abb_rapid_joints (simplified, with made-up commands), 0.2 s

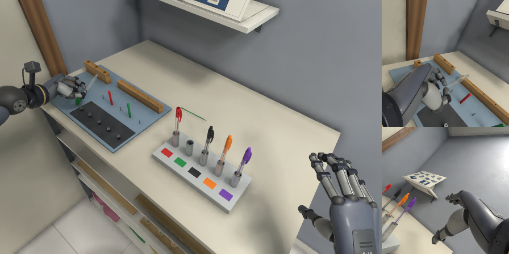R joints 11 61 -39 94 25 38 30, 541 -253 181, 67 61 -42, 31 28 91, 96, tips 15 -12 123, 21 106 124, 4 106 125, -13 107 122, -28 104 102. L joints -17 20 18 103 21 -27 71, 504 428 62, 75 -39 -54, -48 -88 -3, 0, tips 18 -35 107, 19 -54 108, 6 -44 64, -10 -42 57, -22 -41 52. Torso joints 817. Base. Camera 214 -182 553, 58 38 -72, 61 -79 8
T_ROB_R: MoveAbsJ [10.7,60.5,-38.6,93.5,25.4,38.0,30.1], v10, fine, tool0;
T_ROB_R: g_MoveTo 96.0;
T_ROB_R: Set_thumb [15.0,-12.1,123.1];
T_ROB_R: Set_index [21.1,105.7,124.2];
T_ROB_R: Set_middle [4.0,106.4,125.3];
T_ROB_R: Set_ring [-12.5,106.7,121.6];
T_ROB_R: Set_little [-28.2,104.4,102.2];
T_ROB_L: MoveAbsJ [-16.8,20.1,18.3,103.3,20.6,-26.7,71.3], v10, fine, tool0;
T_ROB_L: g_MoveTo 0.0;
T_ROB_L: Set_thumb [17.7,-35.4,106.6];
T_ROB_L: Set_index [19.1,-54.5,108.1];
T_ROB_L: Set_middle [6.3,-44.4,64.4];
T_ROB_L: Set_ring [-9.9,-42.1,57.2];
T_ROB_L: Set_little [-21.6,-40.9,52.5];
Set_torso [816.9];
Set_base [0.0,0.0,0.0];

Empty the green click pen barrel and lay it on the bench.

T_ROB_R: Set_thumb [14.9,-12.0,123.1];
T_ROB_R: Set_index [21.1,105.6,124.3];
T_ROB_R: Set_middle [3.9,106.3,125.3];
T_ROB_R: Set_ring [-12.6,106.7,121.6];
T_ROB_R: Set_little [-28.2,104.3,102.2];
T_ROB_L: MoveAbsJ [-15.9,20.0,18.3,103.9,18.9,-30.1,71.2], v20, fine, tool0;
T_ROB_L: Set_thumb [17.8,-39.2,104.5];
T_ROB_L: Set_index [19.7,-50.6,106.1];
T_ROB_L: Set_middle [6.3,-44.4,64.3];
T_ROB_L: Set_ring [-10.0,-42.3,56.9];
T_ROB_L: Set_little [-21.0,-41.0,53.3];
Set_base [0.1,0.0,0.0];
